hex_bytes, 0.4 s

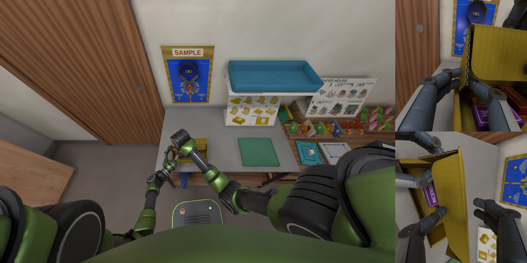R -83 768 391, -2 79 61, -2 -61 79, 49, tips 0 -35 145, 12 31 147, -12 31 147. L -174 833 391, 5 0 100, 100 0 -5, 0, tips 0 9 144, 12 -6 146, -12 -7 145. Base. Head -6 57. Camera 1725, 0 84 54, 100 0 0

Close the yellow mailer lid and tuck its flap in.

80477F7368008008009C5800811802800800800800800800800800800800800800FFF800800800800800800800800800800800800800800
